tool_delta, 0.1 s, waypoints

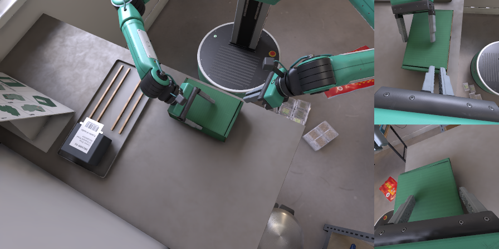R 11 726 279, 74 63 -26, -46 18 -87, 93. L 152 646 301, -57 81 13, 47 19 86, 10. Base. Camera 1588, -7 95 31, 100 7 0

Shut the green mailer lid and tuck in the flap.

R495500504493500492500 L468446487484539496500 B500500500
